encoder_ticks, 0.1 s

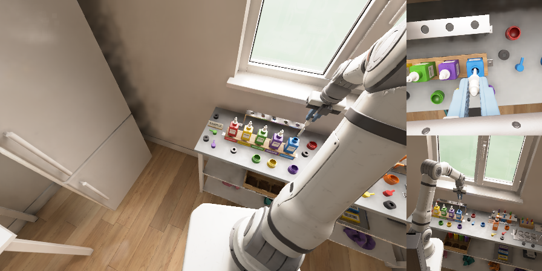R joints 28 18 107 3 45 -16, 525 -236 265, 17 -4 -98, -25 -97 0, 13. Torso joints 526. Base. Camera -2 159 750, 61 7 -79, 12 -99 0
2366,2252,3265,2087,2564,1872,13,526,0,0,2048

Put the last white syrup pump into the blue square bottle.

2368,2245,3278,2087,2560,1869,9,526,0,0,2048
